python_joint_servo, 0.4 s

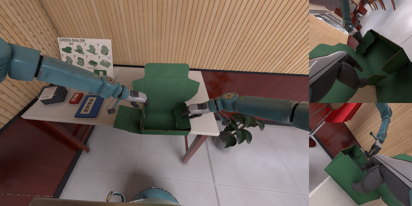R joints 82 44 -110 77 -16 40 63, 507 -148 841, 17 37 -91, -7 93 36, 22, tips 15 21 124, 15 73 125, 6 44 70. L joints 113 28 -141 96 9 4 68, 533 90 891, 29 -6 -95, -17 98 -11, 16, tips 15 -25 125, 15 -68 125, 6 -44 74. Torso joints 305. Base. Head 3 49. Camera 147 4 1358, 66 3 -75, 5 -100 0
right.servo_j([1.437, 0.774, -1.923, 1.348, -0.277, 0.701, 1.104])
right.gripper.move(0.022)
right.move_thumb(0.015, 0.021, 0.124)
right.move_index(0.015, 0.073, 0.125)
right.move_middle(0.006, 0.044, 0.070)
left.servo_j([1.973, 0.482, -2.461, 1.680, 0.150, 0.073, 1.193])
left.gripper.move(0.016)
left.move_thumb(0.015, -0.025, 0.125)
left.move_index(0.015, -0.068, 0.125)
left.move_middle(0.006, -0.044, 0.074)
torso.move(0.305)
base.move(0.000, 0.000, 0.000)
head.move(0.050, 0.851)

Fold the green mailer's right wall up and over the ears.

right.servo_j([1.438, 0.773, -1.924, 1.349, -0.277, 0.700, 1.104])
right.gripper.move(0.020)
right.move_thumb(0.015, 0.023, 0.124)
right.move_index(0.016, 0.071, 0.125)
left.servo_j([1.987, 0.321, -2.574, 1.513, 0.141, 0.282, 1.217])
left.gripper.move(0.015)
left.move_thumb(0.015, -0.026, 0.125)
head.move(0.049, 0.850)
